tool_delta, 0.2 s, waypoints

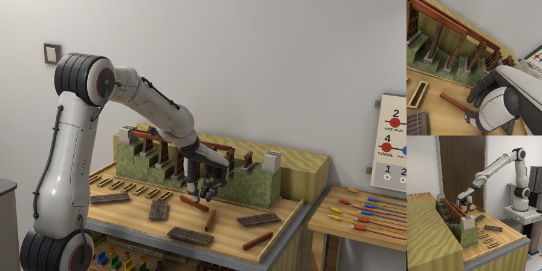R 17 682 1554, -1 100 1, 71 0 71, 17, tips 21 47 177, 33 86 178, 9 85 178, -14 57 94, -30 55 85. Base. Camera 1597, 1 30 95, 100 -3 0

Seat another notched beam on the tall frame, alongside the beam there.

R499500500501499499501t500499500i500499500r500500500l500500500 B500500500
